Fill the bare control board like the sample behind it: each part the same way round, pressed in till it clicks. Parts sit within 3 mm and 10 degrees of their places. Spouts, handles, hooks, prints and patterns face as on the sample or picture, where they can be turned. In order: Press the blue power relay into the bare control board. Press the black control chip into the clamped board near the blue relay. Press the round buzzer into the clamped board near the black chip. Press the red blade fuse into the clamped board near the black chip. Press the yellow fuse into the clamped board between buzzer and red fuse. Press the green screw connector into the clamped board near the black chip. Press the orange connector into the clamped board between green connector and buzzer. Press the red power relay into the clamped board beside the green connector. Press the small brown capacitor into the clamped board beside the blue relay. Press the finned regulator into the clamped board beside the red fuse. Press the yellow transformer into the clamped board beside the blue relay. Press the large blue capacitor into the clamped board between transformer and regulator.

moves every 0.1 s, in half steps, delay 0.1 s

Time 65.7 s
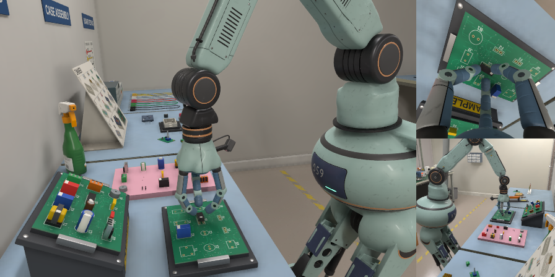C517 R494584403500600500520500402019t500483647i515509647m485509647e538450427

R500502496t500505500i495497500m505497500
R500502500t500505500i495497500m505498500
R500502500t500505500i495497500m505498500
R500502500t500505500i495497499m505497499
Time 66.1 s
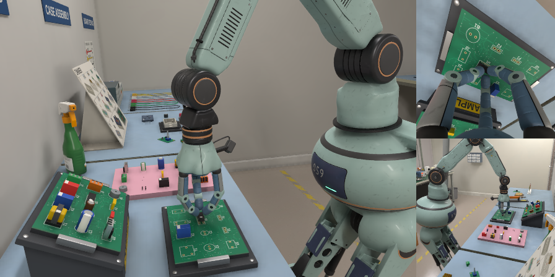C517 R494585402500600500520500402006t500489647i510506647m490506647e538451426

R500504500t500505500i495497499m505497499
R500506500t500503500i497499499m503498500
R500508500t500504498i494496497m505497497
R500510500t500504498i493496497m506496497
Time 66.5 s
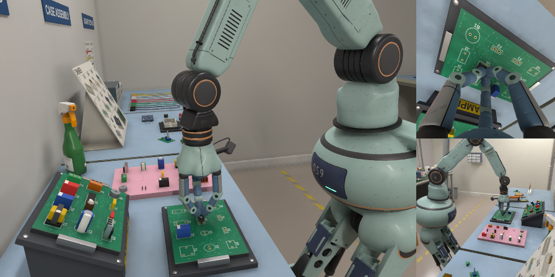C517 R494586402500600500520500402000t500492647i507504647m493504648e538451426

R500512500t500504498i493496497
R499516502t500516490i479488485m520488485
R499520502t500528480i466480468m533481469
R500522500t500533473i461477457m538478458
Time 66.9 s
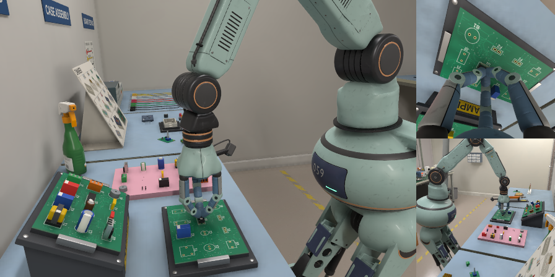C517 R494587402500600500520500402000t500494646i505503646m494503646e537452426

R500520500t500532474i462478458
Ri462478459
R500520500t500531475m537478460
hold
hold
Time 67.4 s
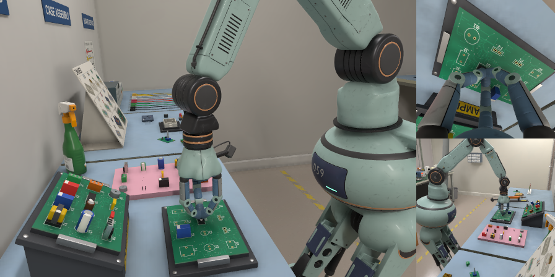C517 R494587402500600500520500402000t500495645i505503646m495503645e537452426

R500510500t500528479i466480465m534480466
R499500502t500511490i482489484m518490484
R499490502t500491499i505503498m495503498
R496478502t500484501i514508501m486508501
R488464509
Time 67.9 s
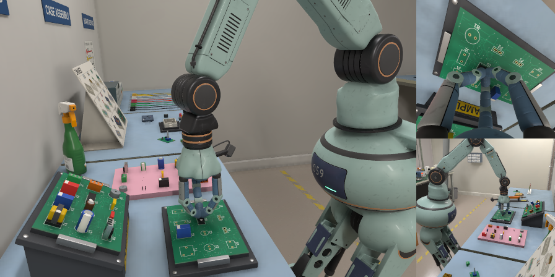C517 R494587402500600500520500402000t500492644i506503645m494503644e537452426

R475456520
R457456535
R440462548i502501500
R425474558
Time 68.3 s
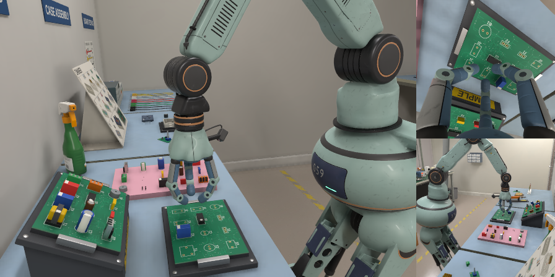C517 R489578406500600500520500402027t500478646i518511647m481510646e539448430

R417484563
R416494565
R416500565
R419508564
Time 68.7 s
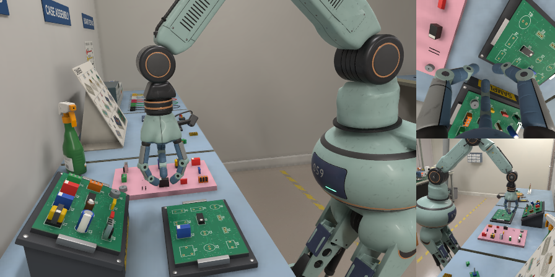C517 R471574420501600500520500402028t500478646i519511646m481511647e533452437

R417514563
R420518562
R427522557
R437524549
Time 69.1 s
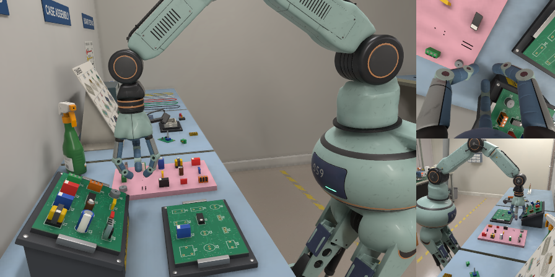C517 R454576434501600500520500402028t500478646i519511646m481511647e523462444

R451524536
R468522523
R483520513
R493512505
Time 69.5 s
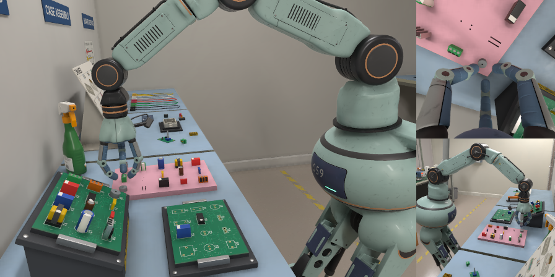C517 R443581442501600500520500402028t500478646i519511646m481511647e516473448

hold
R500500500
hold
R500502500
R502510501
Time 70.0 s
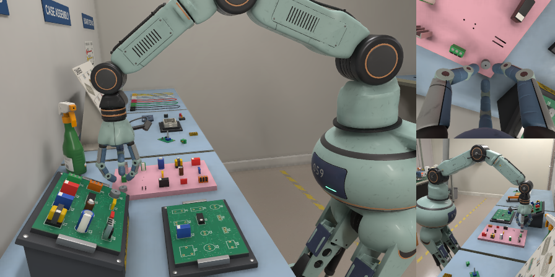C517 R442583443500600500520500402028t500478646i519511646m481511647e515474448

R502520501
R502528501
R500530500
R500526500
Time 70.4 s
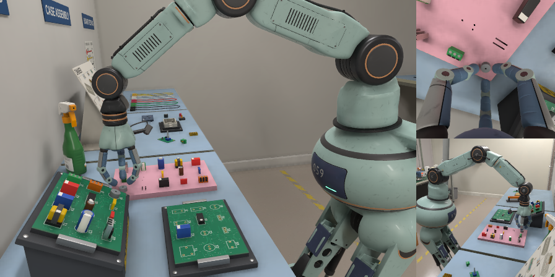C517 R442587443500600500520500402028t500478646i519511646m481511647e514476448

R500518500
hold
hold
hold
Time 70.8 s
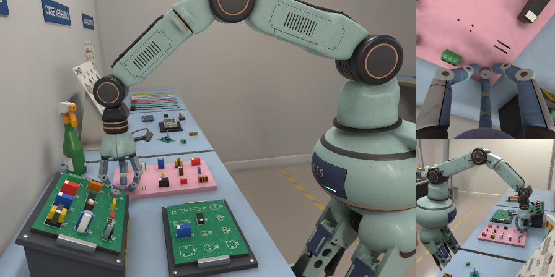C517 R442591443500600500520500402028t500478646i519511646m481511647e513479448

Rt500504500i496498500m504498500
hold
Rt500504500i496498500m505498500
Rt500504500i496497500m505498500
Rt500504500i496497500m505497500
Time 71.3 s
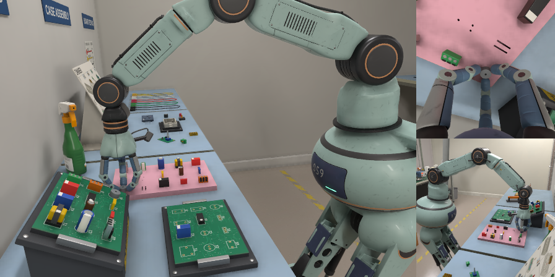C517 R442591443500600500520500402020t500482646i516509647m484509647e513478448

Rt500500501i498499500m500499500
Rt500503498i495498497m505497497
Rt500507496i491495494m510494494
Rt500509495i490494494m512494493
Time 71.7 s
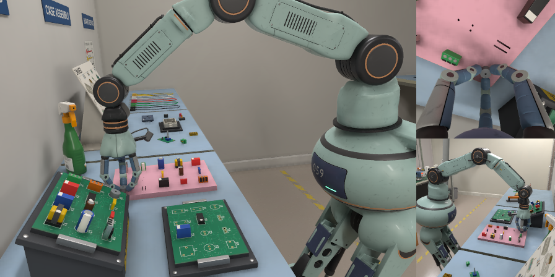C517 R442591443500600500520500402018t500483647i514508647m485508647e513478448

Rt500506497i492496496m509495495
R500494500
R500480500
R500470500
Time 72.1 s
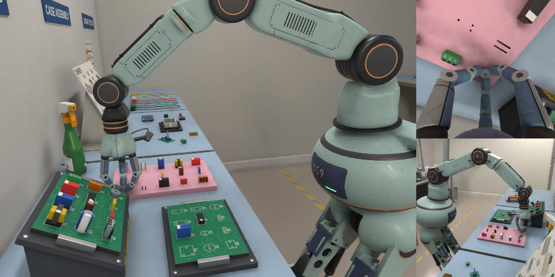C517 R442590443500600500520500402016t500484646i514508646m486508646e514478448

R500468500
R500470500
R500470500
R500476500
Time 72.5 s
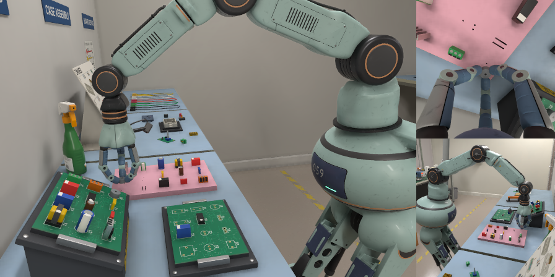C517 R442584443500600500520500402016t500484646i514508646m486508646e515474448

hold
R500498500
hold
hold
R504492498
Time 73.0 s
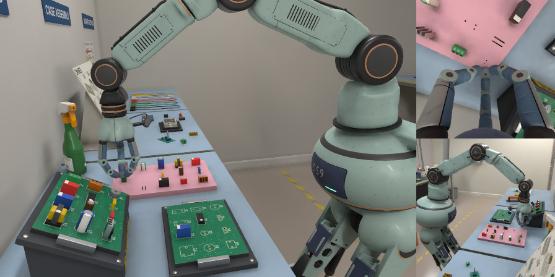C517 R442581443500600501520500402016t500484646i514508646m486508646e516472448

R512482495500502500500
R528476488500510500500
R543474481500522500500
R563474472500538500500
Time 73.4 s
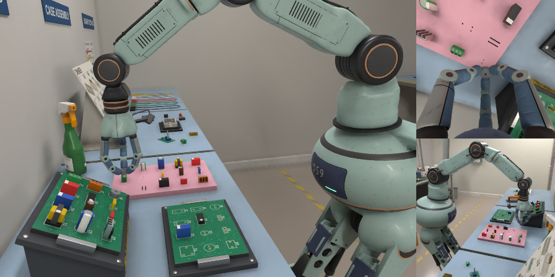C517 R445578442500600500516500401016t500484646i514508646m486508646e518468448

R578478464500550500500
R588484461501562498500
R593488459501572498500t500508497i491495496m511495495
R593494459498576499500t500509496i490494495m512494494
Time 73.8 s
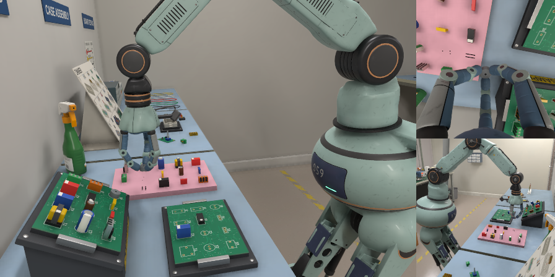C517 R461573434500600501480501402016t500484646i514508646m486508646e528455444

R594500457498576499500i489493494
R594506457499576497500
R593512459501576498500
R590522460500572500500m512493494
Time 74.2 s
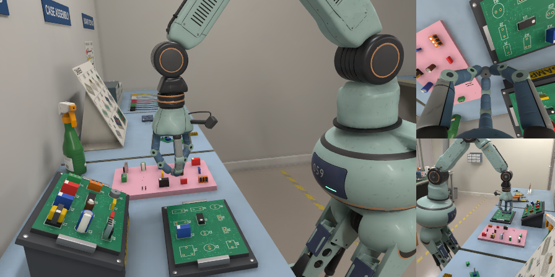C517 R482573425500600501430500428015t500484646i514508646m487508646e538445440

R581530464498564499500
R563538472498552499500
R544542479498540499500
R524536491498524499500
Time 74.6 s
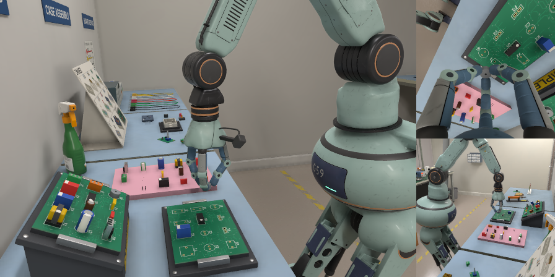C517 R499579417499600501405500469015t500484646i514508646m487508646e543443435

R511526497501512498500t500507497i490495495m510494495
R503514499t500506498i492496497m508495496
R500504500500502500500
Rt500506497i492496496
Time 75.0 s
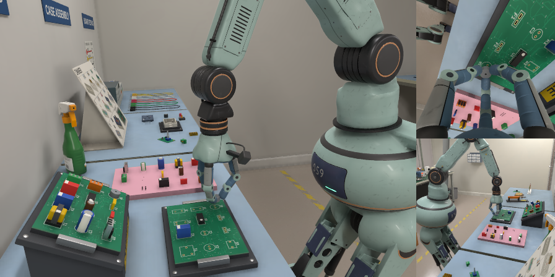C517 R503585416500600501402500480016t500484646i514508646m487508646e541446433

hold
Rt500508496i489495494m510494494
R498502499499500502500t500513493i483491490m517490490
R498504499500500504500t500515492i481490488m520488487
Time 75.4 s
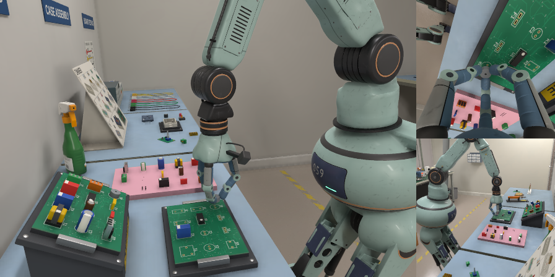C517 R503585416500600501402500481016t500484646i514508646m486508646e541445433

R500506500t500515492
R500508500i481489488
R500510500
R500512500
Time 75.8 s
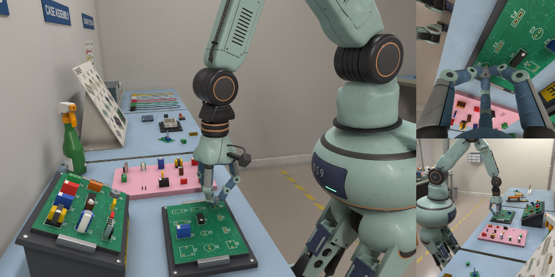C517 R502586416498600501402498481015t500485646i513508646m487507646e540446432

R500512500
R500512500
R500512500
R499510502
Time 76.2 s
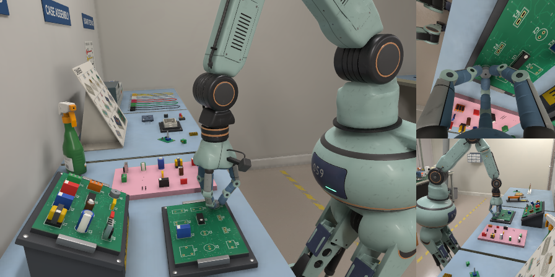C517 R502589416498600501402498481014t500485645i513508646m487507646e539448432

R499514502t500517491i479488486m522487485
R500516500t500519490i476487484m525486483
R500516500t500521488i473485481m527485480
hold
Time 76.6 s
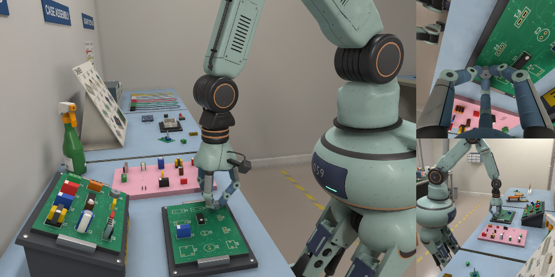C517 R502589416498600501402498481014t500485645i513508645m487507646e538448432

hold
R499508502t500511495i486492492m515491492
R499502502t500500501i499500500m500500501
R499500502t500498500i501501500m498501500
R500500500t500497500i502501500m497502500
R500498500t500498499m498501499
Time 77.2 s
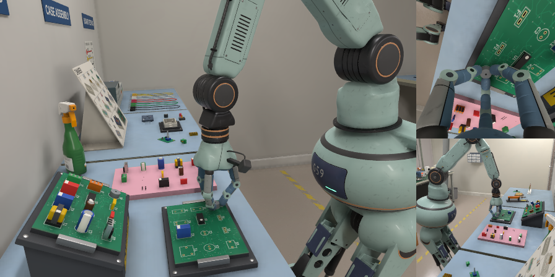C517 R502589416498600501402498481017t500484646i515509646m486508647e538448432

R500496500
R499492502
R499484502500498500500
R498474503500490500500i501501500m498501500
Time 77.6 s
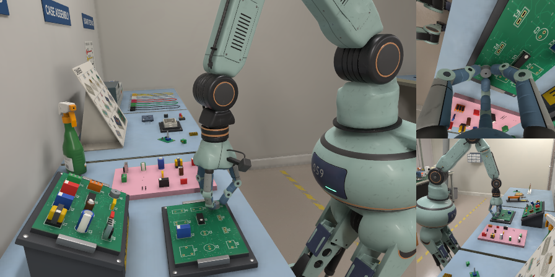C517 R502588416498600501402498481021t500482645i516509646m484509646e539447432

R495466509500478500500t500498501m498501501
R488458521500466500500i502501501m498501501
R481456533501456498500t500497501
R471462546503444499500
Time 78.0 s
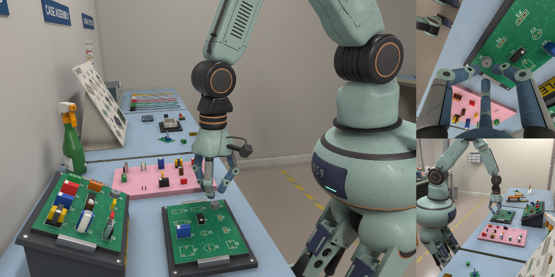C517 R501581418498600500406498466024t500480646i517510646m482510646e543443435

R467474553503436499500
R464486558501432498500
R463496560501432498500
R460504560503432499500
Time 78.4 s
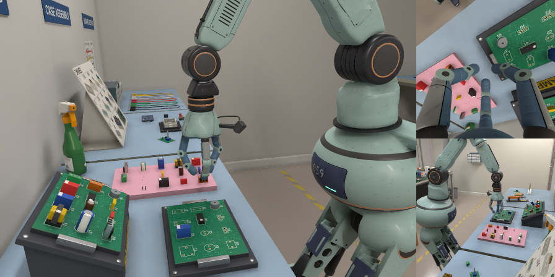C517 R494575429499600500431499428026t500479646i518510647m482510646e544440442

R463510560502432501500
R465516556500432500500
R468520551501434498500
R473524542503440499500
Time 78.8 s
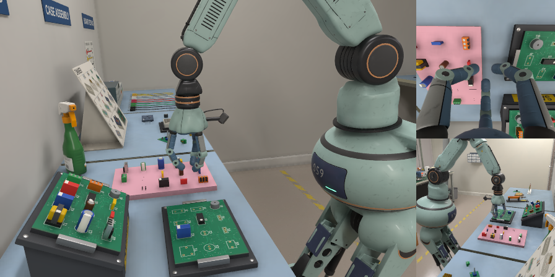C517 R486576442500600500475500403026t500479646i518510647m482510646e538444448

R479526532502448501500
R489522519500462500500
R495516509500474500500
R498508503502486501500
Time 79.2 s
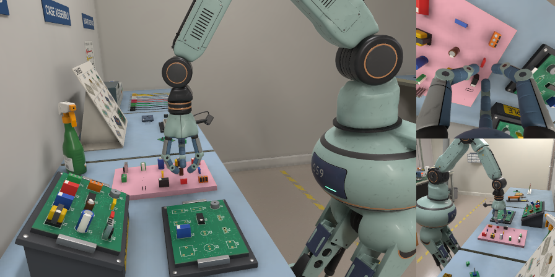C517 R482582450501600500514500401026t500479646i518510647m482510646e533448451

hold
hold
R503512499
R503522499
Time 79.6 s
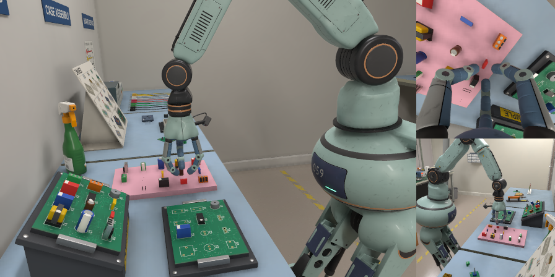C517 R482583450500600501520501402026t500479646i518510647m482510646e532449451

R501528498
R501528498
R502524501
R500516500
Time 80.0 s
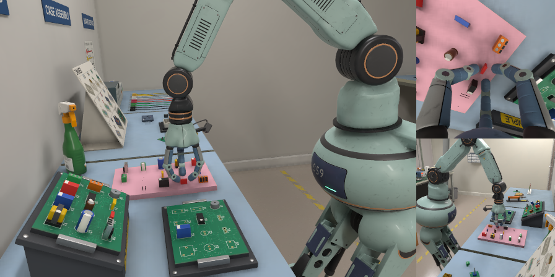C517 R482588450500600501520501402026t500479646i518510647m482510646e529452451

R500508500
R500504500
hold
hold
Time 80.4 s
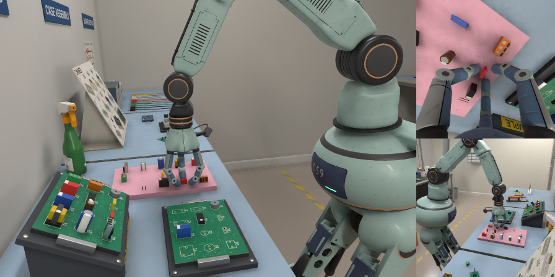C517 R482591450500600501520501402026t500479646i518510647m482510646e528454451

Rt500504500i496498500m504498500
hold
Rt500504500i495497500m504498500
Rt500504500i495497500m504497500
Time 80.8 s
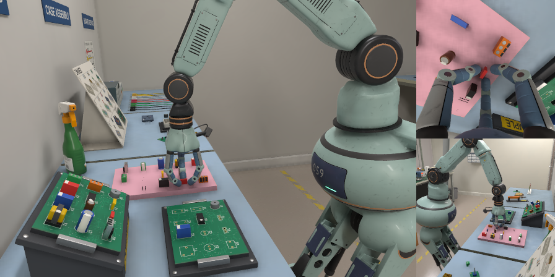C517 R482591450500600501520501402019t500482646i515509647m485509647e528454451

Rt500504500i495497500m504497500
Rt500504501i495497500m504497500
Rt500504501i495497500m505498500
Ri495497500m505498500
